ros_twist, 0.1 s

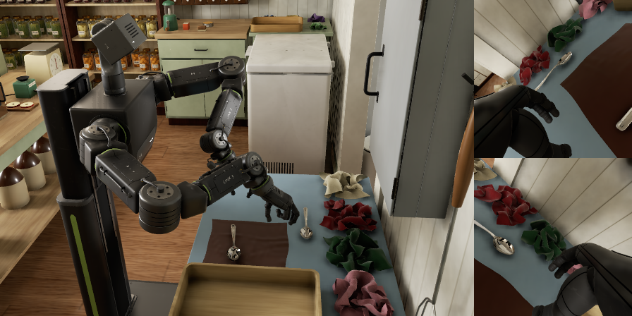R 559 -168 896, -3 0 -100, 100 2 -3, 49, tips 13 9 105, 20 73 106, 5 70 105, -8 34 55, -18 33 50. L 421 30 851, -6 -1 -100, -100 0 6, 38, tips 12 -14 104, 20 -65 105, 5 -65 105, -8 -34 56, -18 -33 50. Base. Camera 596 -1253 1675, -13 87 -47, 99 13 -3

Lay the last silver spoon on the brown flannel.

right_twist: {linear: {x: 0.088, y: 0.097, z: -0.075}, angular: {x: 0.00, y: 0.00, z: 0.00}}
right_gripper: {position: 0.039}
right_thumb: {thumb_x: 0.000, thumb_y: -0.096, thumb_z: 0.012}
right_index: {index_x: 0.000, index_y: -0.025, index_z: -0.001}
right_middle: {middle_x: 0.000, middle_y: 0.017, middle_z: 0.010}
right_ring: {ring_x: 0.000, ring_y: -0.010, ring_z: 0.010}
right_little: {little_x: -0.001, little_y: 0.010, little_z: 0.010}
left_twist: {linear: {x: -0.020, y: 0.040, z: 0.007}, angular: {x: 0.00, y: -0.22, z: 0.01}}
left_gripper: {position: 0.039}
left_thumb: {thumb_x: 0.000, thumb_y: 0.000, thumb_z: 0.000}
left_index: {index_x: 0.000, index_y: -0.011, index_z: 0.000}
left_middle: {middle_x: 0.000, middle_y: 0.000, middle_z: 0.000}
left_ring: {ring_x: 0.000, ring_y: 0.000, ring_z: 0.000}
left_little: {little_x: 0.000, little_y: 0.000, little_z: 0.000}
cmd_vel: {linear: {x: 0.000, y: 0.000}, angular: {z: 0.00}}
